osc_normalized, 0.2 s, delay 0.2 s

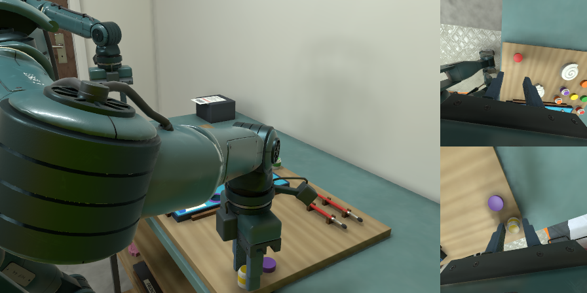R 302 -407 41, 0 0 -100, -26 -96 0, 36. L 356 249 135, 0 0 -100, 98 -21 0, 41. Base. Camera 3 -742 431, 55 75 -38, 81 -59 1

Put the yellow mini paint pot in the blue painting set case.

[0.001, 0.001, 0.005, 0.000, 0.000, 0.000, 0.68, 0.000, 0.000, 0.000, 0.000, 0.000, 0.000, 0.26, 0.000, 0.000, 0.000]
